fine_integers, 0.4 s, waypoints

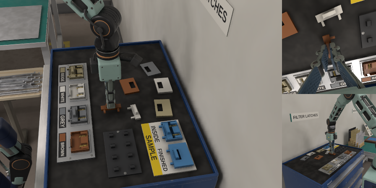R 505 -129 45, 0 0 -100, 1 -100 0, 7. Camera 454 -837 716, 15 73 -67, 98 -18 2
50507,-12867,4489,31405,103,-45,736

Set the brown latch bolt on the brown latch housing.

48714,-14644,5660,31162,-3837,-11,743
